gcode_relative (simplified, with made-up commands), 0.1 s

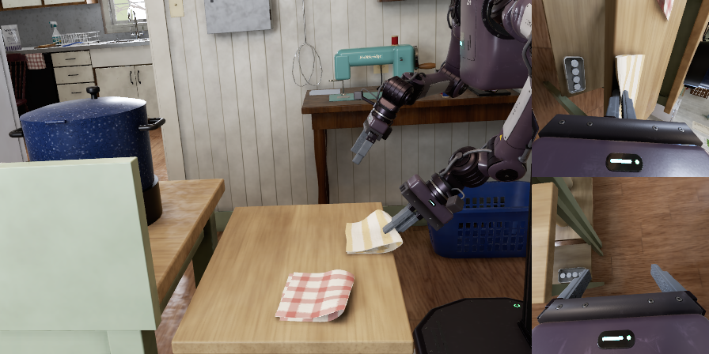R 403 -122 794, 56 0 -83, 0 -100 0, 110. L 350 320 741, 77 1 -64, 64 0 77, 4. Camera 449 1464 1224, 13 -95 -29, -99 -11 -8

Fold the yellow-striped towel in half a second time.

T2 G91 G1 X-0.1 Y0.0 Z0.0 A0.0 B0.0 C0.0 S0.0
